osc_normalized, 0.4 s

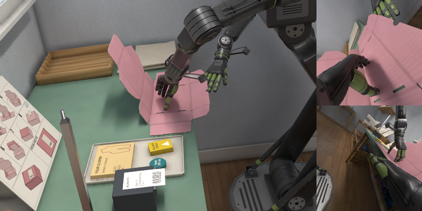R 249 -132 721, 13 29 -95, 41 86 32, 28, tips 56 104 74, 26 141 100, 5 153 102, -17 145 98, -40 122 86. L 473 39 798, 41 -4 -91, 4 100 -2, 84, tips 15 3 124, 21 -96 125, 4 -96 125, -12 -97 122, -28 -96 107. Base. Camera 416 1632 1598, 5 -89 -46, -99 1 -14

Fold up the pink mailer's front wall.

[0.142, -0.093, 0.330, -0.150, 0.058, 0.211, 0.42, 0.000, 0.000, 0.000, 0.000, 0.000, 0.000, 0.000, 0.000, 0.000, 0.000, 0.007, 0.000, 0.000, 0.000, 0.000, -0.003, -0.002, 0.002, 0.000, 0.000, 0.000, -0.44, 0.000, 0.000, 0.000, 0.000, 0.007, 0.001, 0.000, 0.000, 0.000, 0.000, 0.000, 0.000, 0.000, 0.000, 0.000, 0.000, 0.000, 0.000]
